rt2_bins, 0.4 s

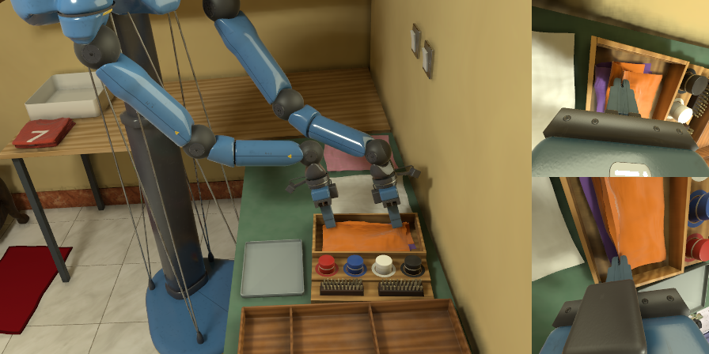R 541 130 826, 35 -6 -94, 59 -77 27, 2. L 695 246 827, 34 -5 -94, 59 -76 25, 2. Base. Camera 1301 -835 1798, -61 58 -54, 73 68 -9

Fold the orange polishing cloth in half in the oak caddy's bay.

0 136 117 153 124 124 129 255 137 118 153 123 125 127 255 128 128 128
